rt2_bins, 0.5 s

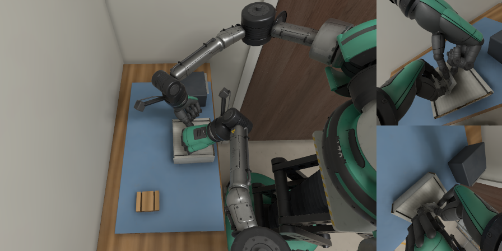R 437 -153 97, -48 49 -73, 4 -82 -58, 0, tips 16 42 124, 16 53 125, 7 44 66, -10 42 59, -22 40 53. L 434 -117 74, 2 -14 -99, -99 -11 -1, 9, tips 15 -29 124, 15 -64 125, 6 -43 74, -10 -40 66, -22 -39 60. Base. Camera 437 240 799, 2 -50 -87, -100 -6 1

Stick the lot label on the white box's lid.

0 128 128 128 128 128 128 254 127 124 129 128 131 129 128 128 128 128 128 128 128 128 128 128 128 127 128 128 128 222 128 129 129 128 126 128 128 128 128 128 128 128 128 128 128 128 128 128
